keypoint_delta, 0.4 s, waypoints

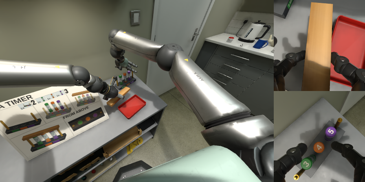R -101 401 654, 5 82 57, 99 1 -10, 41, tips 0 -30 145, 23 98 133, 0 28 146, -23 98 133. L -120 467 417, 31 84 46, 85 -3 -52, 35, tips 0 25 144, 23 -77 145, 0 -28 146, -23 -78 145. Base. Camera 566, 0 71 70, 100 0 0

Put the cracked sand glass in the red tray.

R496549500496500500505500499t500500500i500505495m500500500r500505495 L501500501487500507512499492t500469485i500499500m500545476r500500500 B500500500
